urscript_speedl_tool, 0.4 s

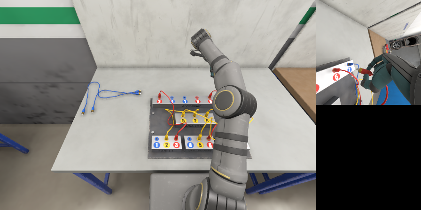R 291 448 551, 14 93 -34, 93 -1 37, 3, tips 14 27 90, 17 48 92, 5 38 53. Base. Head 0 50. Camera 652, 0 77 64, 100 0 0

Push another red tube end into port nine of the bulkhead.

speedl(in_tool([0.087, -0.069, 0.072, -0.43, -0.75, -0.59]), a=5)
rq_move(255)
set_thumb([0.002, 0.001, 0.000])
set_index([0.000, 0.000, 0.000])
set_middle([0.000, 0.000, 0.000])
set_base([0.000, 0.000, 0.000])
set_head([0.00, 0.00])
